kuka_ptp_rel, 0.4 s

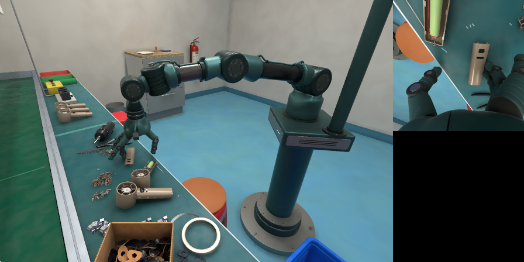R joints -29 74 30 0 75 8, 726 389 23, 0 0 -100, 93 36 0, 90, tips 0 -46 144, 35 102 129, 12 62 146, -12 62 146, -35 102 129. Camera 438 993 446, 11 -88 -46, -99 -13 1

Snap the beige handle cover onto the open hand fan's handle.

PTP_REL {A1 -0.06, A2 -1.05, A3 2.36, A4 0.06, A5 -1.34, A6 0.72}
GRIP(88.0)
